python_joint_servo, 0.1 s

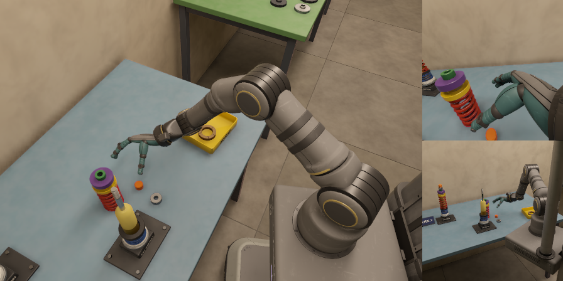R joints 35 57 0 90 103 48 -76, 583 -153 107, 37 73 -57, 89 -46 -1, 81, tips 13 -10 104, 20 88 104, 6 89 105. Torso joints 534. Base. Camera 320 298 852, 4 -60 -80, -99 -11 4
arm.servo_j([0.616, 0.998, 0.008, 1.574, 1.804, 0.845, -1.334])
arm.gripper.move(0.081)
arm.move_thumb(0.013, -0.010, 0.104)
arm.move_index(0.020, 0.088, 0.104)
arm.move_middle(0.006, 0.089, 0.105)
torso.move(0.534)
base.move(0.000, 0.000, 0.000)

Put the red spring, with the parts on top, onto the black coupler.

arm.servo_j([0.616, 0.996, 0.011, 1.580, 1.818, 0.840, -1.345])
arm.move_index(0.020, 0.088, 0.105)
arm.move_middle(0.005, 0.089, 0.105)
